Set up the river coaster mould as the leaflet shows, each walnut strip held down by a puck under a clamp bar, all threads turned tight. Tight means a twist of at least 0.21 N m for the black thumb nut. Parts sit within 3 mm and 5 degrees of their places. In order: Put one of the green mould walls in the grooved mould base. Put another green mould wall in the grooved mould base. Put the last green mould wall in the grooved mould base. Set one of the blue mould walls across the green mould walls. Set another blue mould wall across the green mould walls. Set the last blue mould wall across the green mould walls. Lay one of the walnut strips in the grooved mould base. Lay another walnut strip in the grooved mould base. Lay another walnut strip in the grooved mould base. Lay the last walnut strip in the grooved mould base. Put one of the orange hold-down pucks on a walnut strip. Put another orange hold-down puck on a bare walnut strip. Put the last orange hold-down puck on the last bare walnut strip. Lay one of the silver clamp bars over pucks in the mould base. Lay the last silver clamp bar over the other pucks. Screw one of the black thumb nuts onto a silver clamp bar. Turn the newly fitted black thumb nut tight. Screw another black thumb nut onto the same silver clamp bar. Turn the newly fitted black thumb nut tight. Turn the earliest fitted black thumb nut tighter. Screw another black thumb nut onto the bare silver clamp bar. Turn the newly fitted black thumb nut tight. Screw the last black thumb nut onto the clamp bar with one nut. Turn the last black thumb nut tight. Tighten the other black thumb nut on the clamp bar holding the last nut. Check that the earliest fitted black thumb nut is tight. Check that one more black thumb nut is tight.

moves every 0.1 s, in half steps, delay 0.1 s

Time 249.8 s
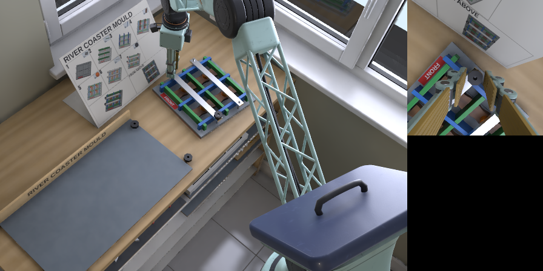C556 R502848558500600500504500600038e544694472

R500500500500416500500
R500500500500416500500
R500500500500418500500
R500500500500418500500
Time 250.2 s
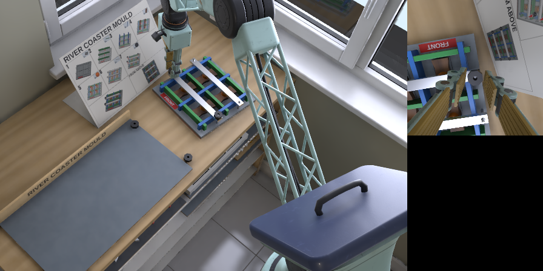C556 R502848558500600500452500588038e544694472

R500500500500418500500
R500500500500418500500
R500500500500418500500
R500500500500424500500
